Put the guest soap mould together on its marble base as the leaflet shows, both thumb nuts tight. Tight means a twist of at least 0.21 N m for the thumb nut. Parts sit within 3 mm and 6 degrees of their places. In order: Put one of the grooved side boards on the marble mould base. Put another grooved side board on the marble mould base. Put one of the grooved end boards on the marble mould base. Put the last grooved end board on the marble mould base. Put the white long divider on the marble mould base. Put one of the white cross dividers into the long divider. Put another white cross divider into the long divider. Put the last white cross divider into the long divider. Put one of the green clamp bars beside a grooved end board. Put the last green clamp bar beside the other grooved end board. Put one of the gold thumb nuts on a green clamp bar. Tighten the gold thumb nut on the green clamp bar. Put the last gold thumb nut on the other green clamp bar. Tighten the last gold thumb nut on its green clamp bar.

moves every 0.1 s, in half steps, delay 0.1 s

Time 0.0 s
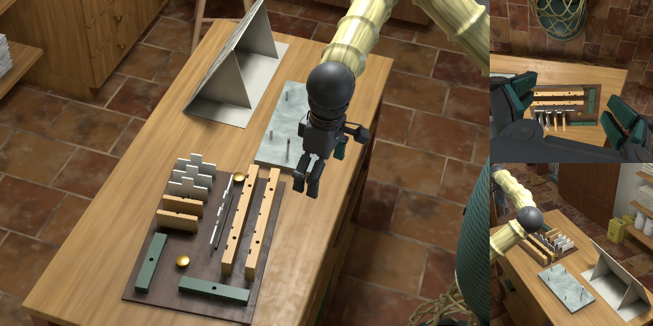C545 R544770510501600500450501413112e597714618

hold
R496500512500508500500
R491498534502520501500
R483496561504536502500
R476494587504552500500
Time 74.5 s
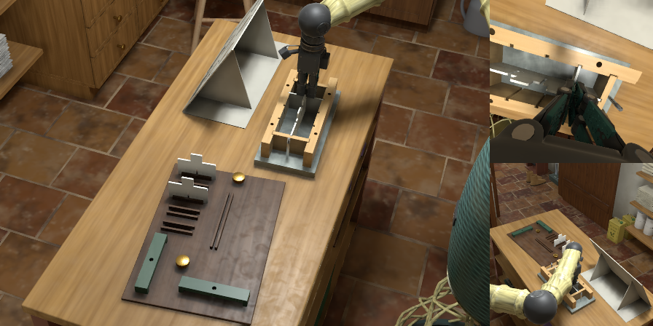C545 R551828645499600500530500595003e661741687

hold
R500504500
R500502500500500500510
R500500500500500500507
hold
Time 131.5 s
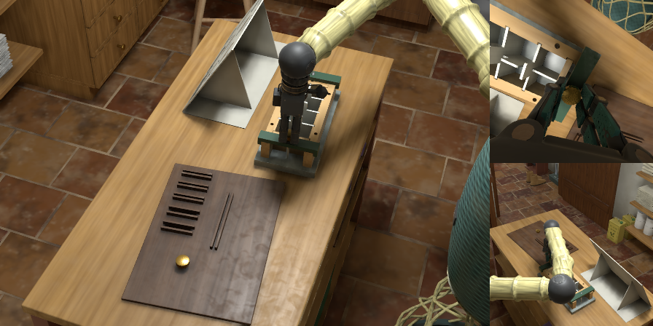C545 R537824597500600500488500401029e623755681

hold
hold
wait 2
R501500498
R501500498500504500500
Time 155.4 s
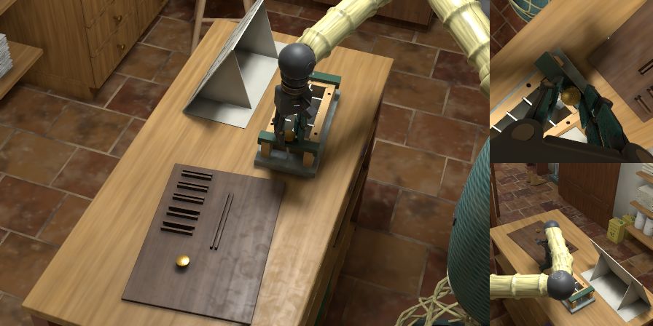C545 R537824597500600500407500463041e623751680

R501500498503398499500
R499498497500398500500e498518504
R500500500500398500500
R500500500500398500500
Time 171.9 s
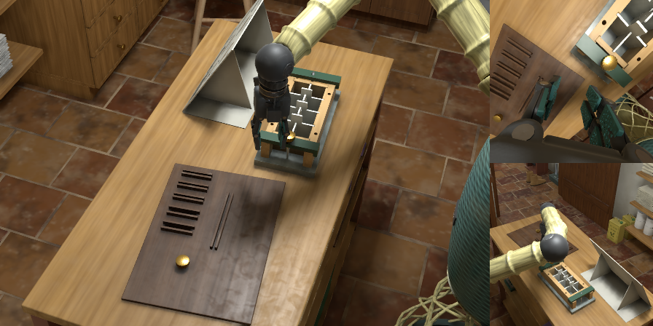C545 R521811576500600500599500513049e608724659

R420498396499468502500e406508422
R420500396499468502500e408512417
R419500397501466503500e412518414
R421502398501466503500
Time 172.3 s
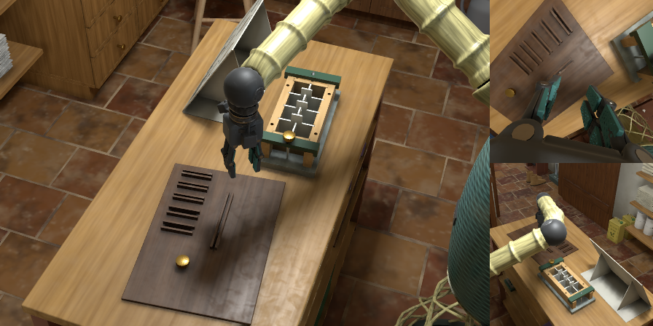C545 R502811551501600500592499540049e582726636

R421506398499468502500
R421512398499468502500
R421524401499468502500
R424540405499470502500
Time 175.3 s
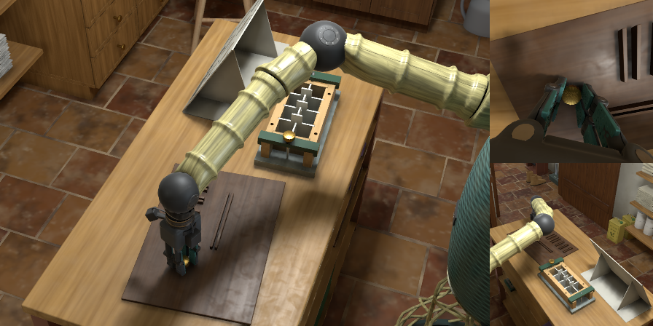C545 R472846512500600500567500574030e552754596

R500412500
R503390504
R513388523500492500500e524450527
R526400544500484500500
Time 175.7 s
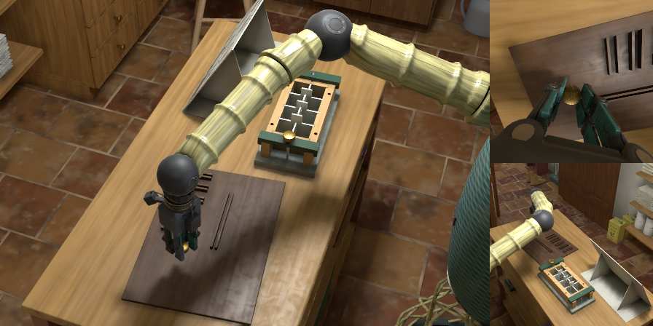C545 R472829512500600500567500574029e554745597

R542430575498474499500
R554456595499464497500
R562478608501460498500
R563488611501458498500
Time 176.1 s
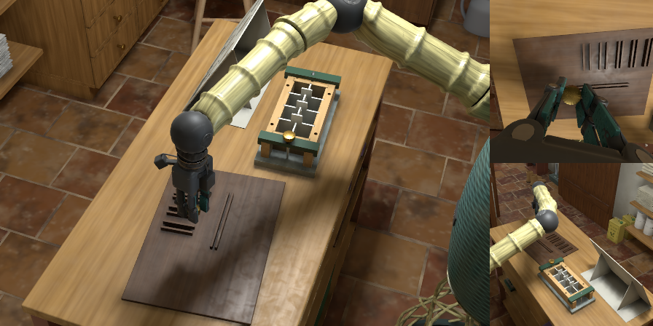C545 R482812529499600499548501588029e566736620

R563494611501458498500
R563498611501458498500e565512603
R564502609501458498500e569518600
R564502609501458498500e573518596
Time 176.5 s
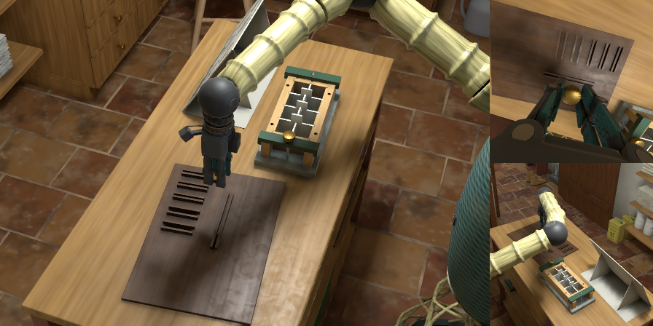C545 R495810553499600499519501598029e581738643

R563502611502458496500e578518592
R565502612502458496500e582520587
R564504609501460498500e587522583
R564504609501460498500e590524578
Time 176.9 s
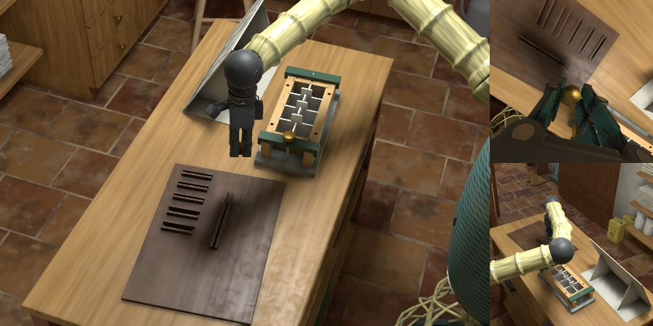C545 R507810574500600499492500600029e594741658

R565502612501458498500e594526573
R563502611503458499500e596530567
R564502609503458499500
R564502609501458498500
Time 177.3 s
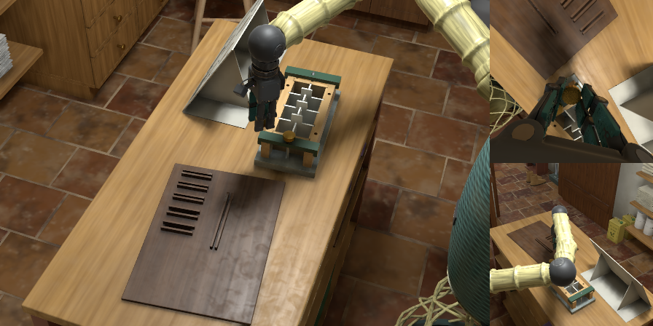C545 R520811598499600500462500592029e614747675

R563500611501458498500
R564502609501460498500
R564502609501460498500e604536540
R564502609503458499500e600538533
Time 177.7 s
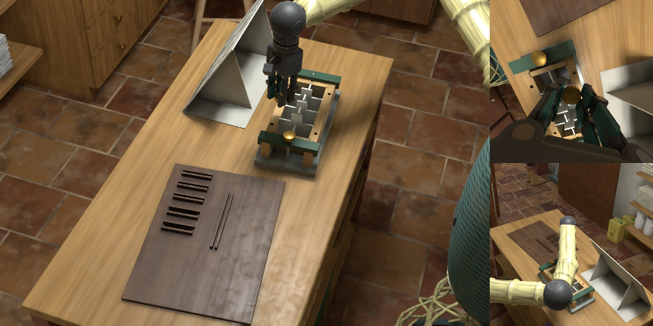C545 R533811622499600499435500576029e637753686

R564504609503458499500e599540528
R564508609502458496500
R563512607502460496500
R559518602503462499500
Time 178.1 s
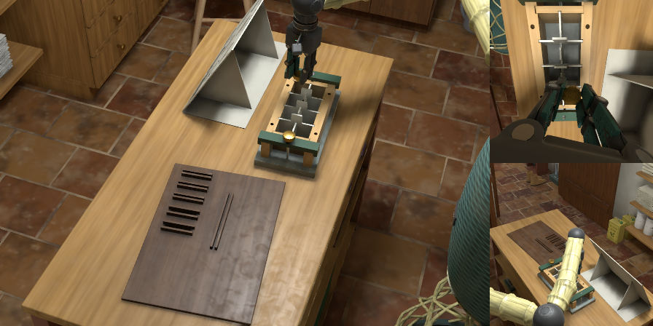C545 R546811646499600499415500553029e658761692

R549526586503468499500
R538534564501476498500
R520536535501486498500
R508532511
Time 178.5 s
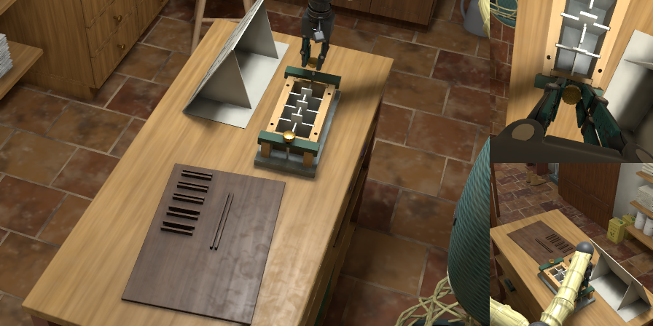C545 R556817665500600499405500531030e673768695

R500518500
hold
hold
hold
R497502496
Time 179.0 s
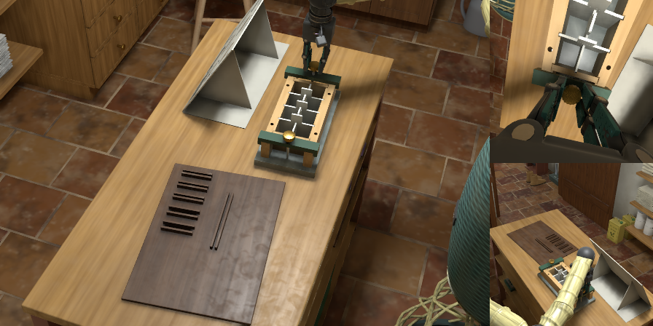C545 R557821666500600500404500529030e675769695

R496506495
R497508496
R499510497
R501510498
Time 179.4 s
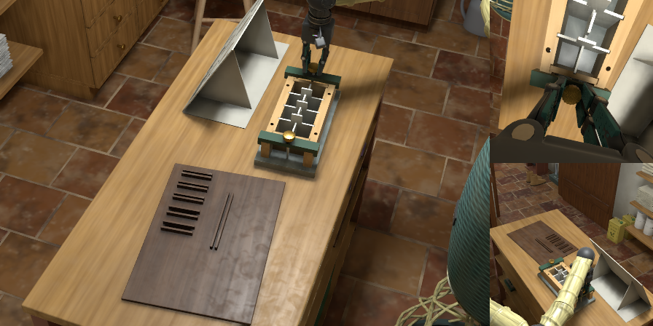C545 R557822666500600500404500529030e674769695

R498510499
R499498497500500500500
R498498499
hold
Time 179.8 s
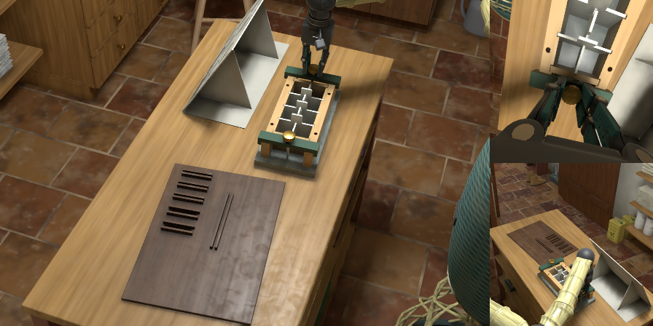C545 R557823666501600500404501529029e674769695

hold
hold
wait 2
R498500499501504503500
R498500499501526503500
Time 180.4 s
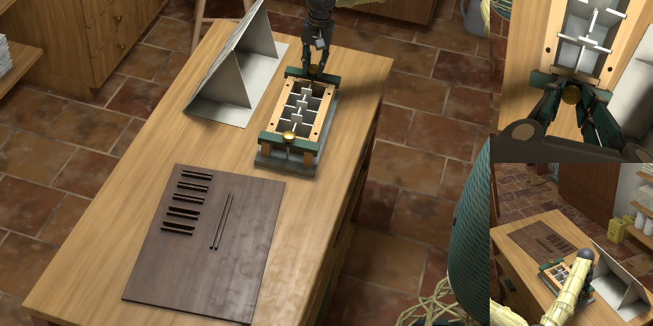C545 R557823666500600500405500530029e674770695

R498500499500554500500
R498500499500578500500
R498500499501594503500
R498500499499604502500
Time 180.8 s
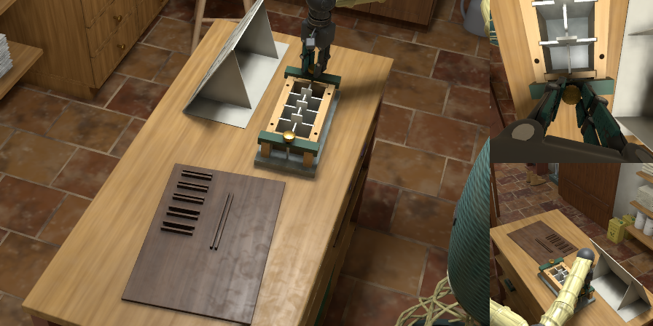C545 R557823666500600500433500574029e674769695

R498500499499606502500
R496500498500602500500e502502501
R496500498500602500500
R498500499501602503500
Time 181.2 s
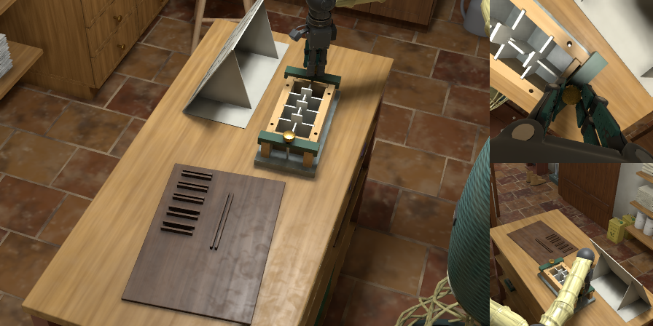C545 R557823666501600500505500600029e674769695

R498500499501604503500
R498500499499586502500
R498500499500558500500
R498500499500540500500
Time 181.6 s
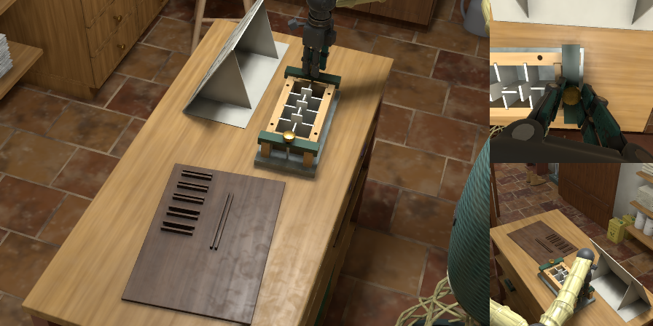C545 R557823666500600500562500578029e674768695

R498500499499534502500
R498500499500532500500
R498500499500534500500e497506501
R498500499499544502500
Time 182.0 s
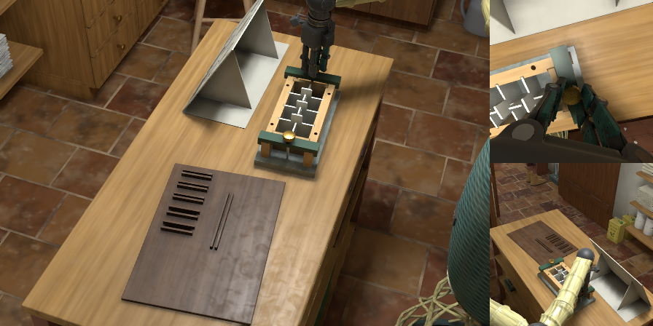C545 R557823666501600500580500560029e674768695

R498500499499570502500
R498500499499592502500
R498500499501602503500
R498500499501602503500
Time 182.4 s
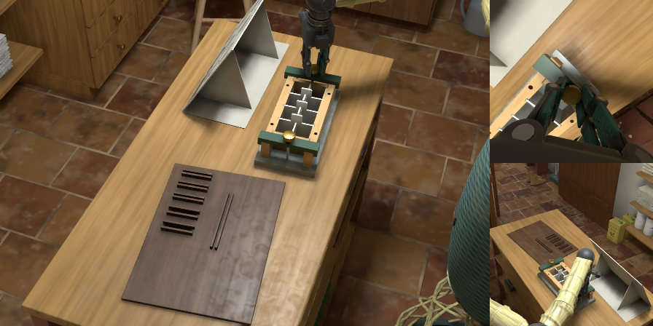C545 R557823666500600500600500501029e674767695

R498500499499604502500
R498500499499602502500e500504500
R498498499499588502500
R498498499500568500500
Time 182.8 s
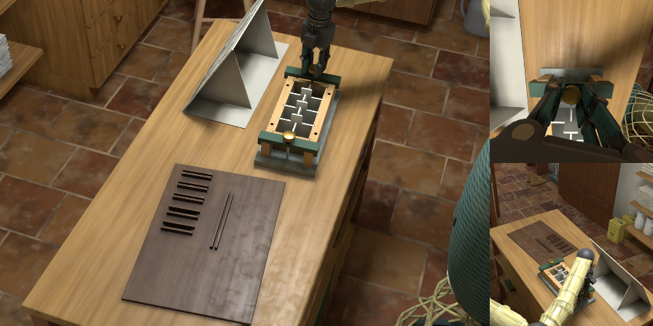C545 R557823666500600500580499439029e674767694

R498494499502538501500
R498492499
hold
hold
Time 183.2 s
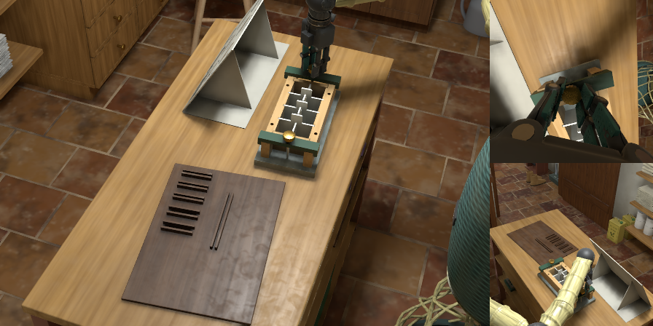C545 R557823666500600500563499422029e674767694

R498494499
R498498499502500501511
hold
hold
hold
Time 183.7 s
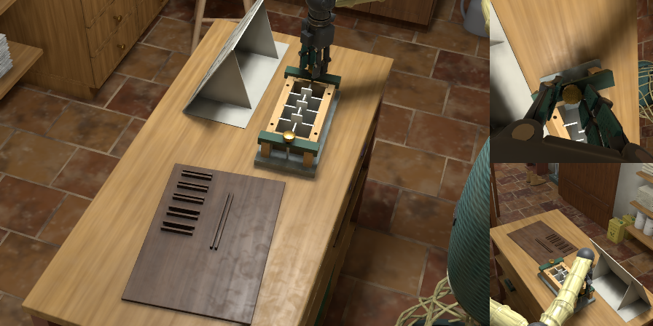C545 R557823666500600500563500422041e674767694

R501500498500494500500
R501500498500474500500
R501500498500448500500
R500498500500422500500
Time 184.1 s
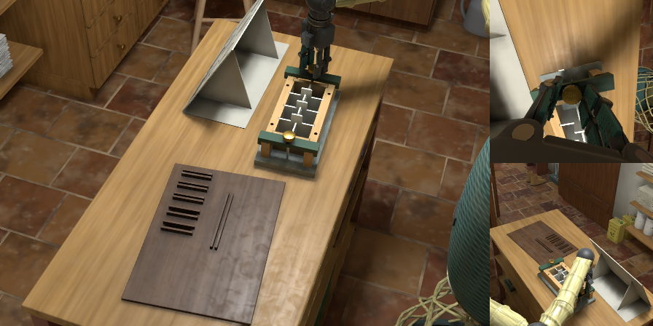C545 R557823666500600500573500431040e674767694

R500498500500404500500
R499500497500396500500e497508501
R499500497500396500500
R500500500503396499500
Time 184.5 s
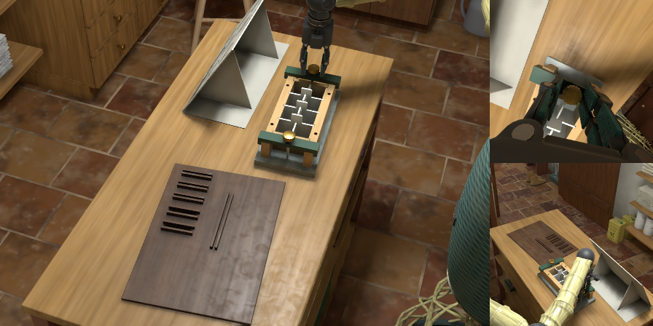C545 R557824666500600500600500496040e674767695

R500498500502396501500
R499498497500396500500
R501498498500396500500
R501498498501394498500e497506501
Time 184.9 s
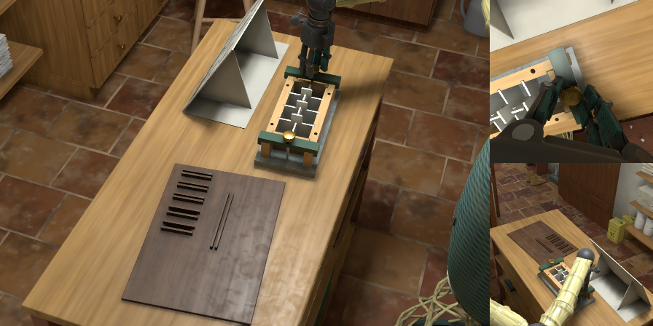C545 R557823666500600500574500568040e674768695

R501498498501396498500
R498500499500396500500
R498500499500396500500
R501498498502396501500
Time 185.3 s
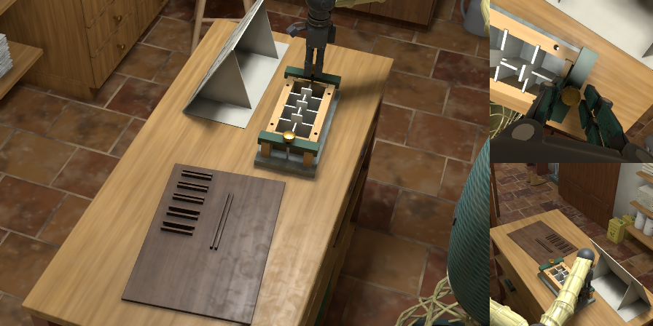C545 R557824666500600500504500600040e674768695

R501498498502396501500
R501498498500396500500e502508501
R499500497501396498500
R498500499501396498500
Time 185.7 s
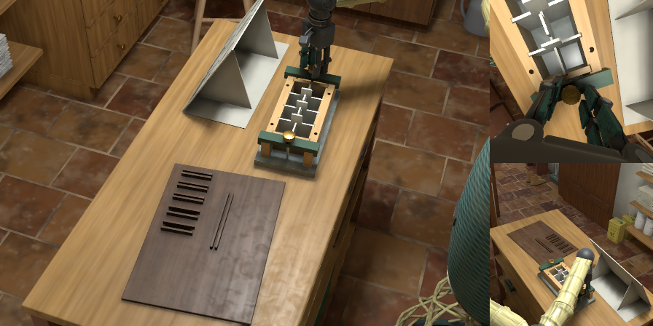C545 R557823666500600500432500574040e674769695

R498498499500396500500
R501498498500396500500
R501500498500396500500
R500500500501396498500e499510502
